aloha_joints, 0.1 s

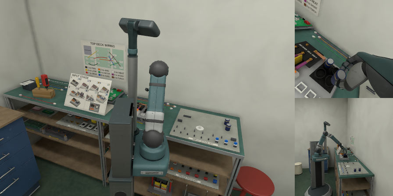R joints -84 18 115 10 16, 98 546 150, -16 6 -99, 33 94 0, 29, tips 16 23 124, 24 67 125, 7 66 125. Torso joints 608. Base. Camera 2 -777 867, 2 89 -45, 100 0 4
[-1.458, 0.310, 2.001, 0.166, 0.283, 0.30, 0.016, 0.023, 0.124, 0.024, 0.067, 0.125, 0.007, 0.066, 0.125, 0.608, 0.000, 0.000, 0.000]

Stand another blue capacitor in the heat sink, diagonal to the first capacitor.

[-1.480, 0.354, 2.001, 0.129, 0.288, 0.14, 0.016, 0.034, 0.122, 0.023, 0.062, 0.124, 0.006, 0.062, 0.124, 0.608, 0.000, 0.000, 0.000]
